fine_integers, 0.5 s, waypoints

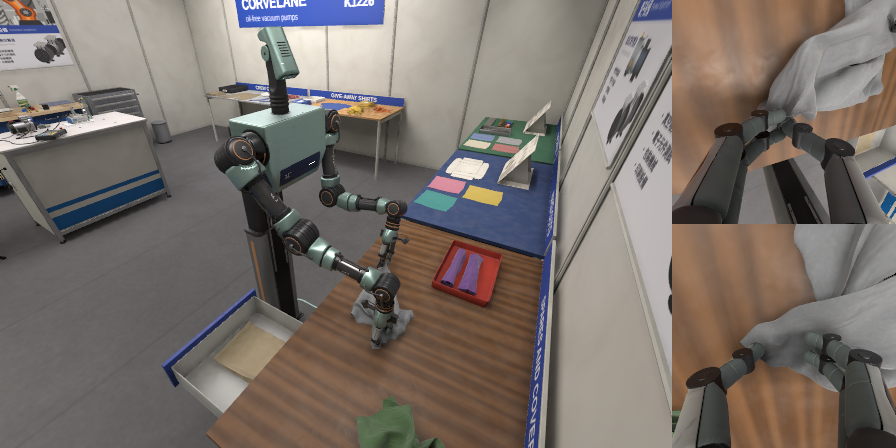R 574 -164 818, 0 1 -100, 0 100 1, 44, tips 0 -31 146, 12 30 147, -12 29 147. L 433 129 883, 0 -36 -93, -5 -93 36, 0, tips 0 6 144, 12 -6 146, -12 -5 145. Base. Camera 822 -794 1716, -47 69 -55, 83 56 -2
57421,-16440,81795,-4,-31408,-101,4356,0,-3110,14580,1151,3031,14666,-1152,2881,14675,43293,12916,88325,27720,-677,148,0,0,585,14430,1152,-619,14573,-1151,-458,14487,0,0,0

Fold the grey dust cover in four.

57476,-16163,81595,-23,-31402,-93,2516,0,-2011,14578,1151,2237,14659,-1152,1977,14673,43339,12813,88411,27725,-677,146,0,0,-1679,13044,1151,1206,13566,-1152,1011,13695,2,13,0
